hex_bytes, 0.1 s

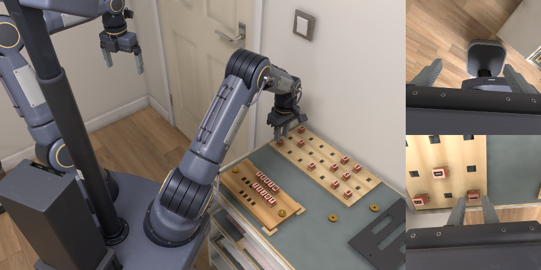R 233 922 961, 1 100 0, -81 1 -59, 29. L -294 652 1040, 0 100 0, 91 0 -41, 110. Base. Camera 984, -4 68 73, 100 5 0

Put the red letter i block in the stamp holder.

80180282C800800800BCD800800800800800800000800800800
